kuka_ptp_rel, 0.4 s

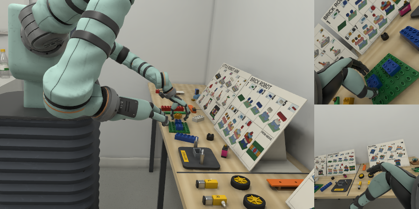R joints 121 58 137 115 -49 -121 -58, 313 -433 265, 20 82 -54, 97 -24 0, 81, tips 13 -10 103, 18 89 104, 3 90 105. L joints 48 55 -64 97 49 -63 82, 526 224 41, 0 -1 -100, -100 4 0, 46, tips 13 -10 104, 18 -68 105, 3 -68 105. Torso joints 299. Base. Camera 280 -1015 464, 10 96 -28, 99 -9 7

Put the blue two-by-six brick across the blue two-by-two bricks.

L: PTP_REL {A1 1.76, A2 -5.28, A3 4.34, A4 -3.97, A5 2.13, A6 -5.57, A7 12.19}
